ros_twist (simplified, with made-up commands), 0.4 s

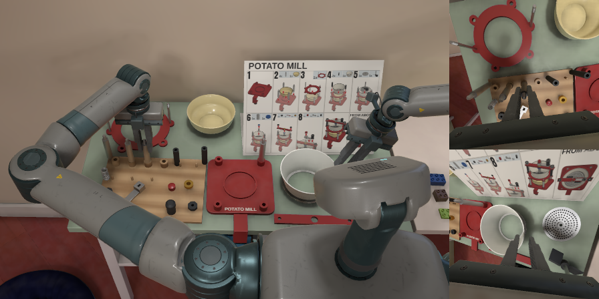R 528 -114 109, 0 31 -95, 1 -95 -31, 26. L 582 464 95, 0 0 -100, 1 -100 0, 16. Base. Camera -299 214 1131, 65 1 -76, 3 -100 1

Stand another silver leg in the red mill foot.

right_twist: {linear: {x: 0.000, y: 0.000, z: 0.000}, angular: {x: 0.00, y: 0.00, z: 0.00}}
right_gripper: {position: 0.026}
left_twist: {linear: {x: -0.002, y: -0.004, z: 0.057}, angular: {x: 0.00, y: 0.00, z: 0.00}}
left_gripper: {position: 0.008}
cmd_vel: {linear: {x: 0.000, y: 0.000}, angular: {z: 0.000}}
